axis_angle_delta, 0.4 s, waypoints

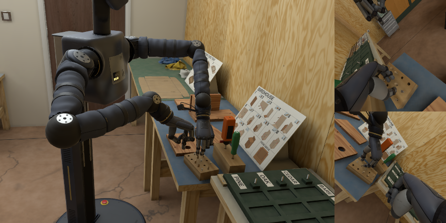R 476 -169 189, 22 -8 -97, 77 63 12, 0, tips 21 44 80, 18 46 124, 6 44 74, -10 40 66, -23 38 59. L 503 18 77, 0 0 -100, -37 93 0, 19, tips 15 -30 125, 24 -64 125, 6 -64 125, -10 -40 66, -21 -39 59. Base. Camera 679 -1088 723, -27 88 -39, 95 31 6

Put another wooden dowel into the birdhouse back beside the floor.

right position: 0.0 0.0 0.0; thumb: 0.1 0.0 0.1; index: 0.0 0.2 0.1; middle: 0.0 0.0 0.0; ring: 0.0 0.0 0.0; little: 0.0 0.0 0.0
left position: 0.1 -0.1 -2.2; gripper: 1.9; thumb: 0.0 0.0 0.0; index: 0.0 0.0 0.0; middle: 0.0 0.0 0.0; ring: 0.0 0.0 0.0; little: 0.0 0.0 0.0
base: 0.0 0.0 0.0
